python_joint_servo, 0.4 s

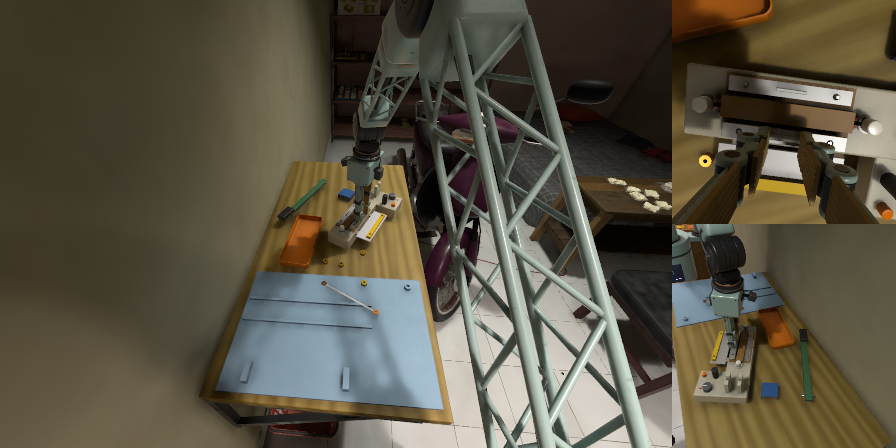R joints -13 47 92 0 41 -52, 861 185 97, 0 0 -100, 91 -42 0, 35. Torso joints 145. Camera 63 217 760, 73 6 -68, 9 -100 0
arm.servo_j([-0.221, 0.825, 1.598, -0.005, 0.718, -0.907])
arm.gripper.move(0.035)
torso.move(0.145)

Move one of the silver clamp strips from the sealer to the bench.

arm.servo_j([-0.249, 0.809, 1.537, -0.004, 0.795, -0.880])
arm.gripper.move(0.022)
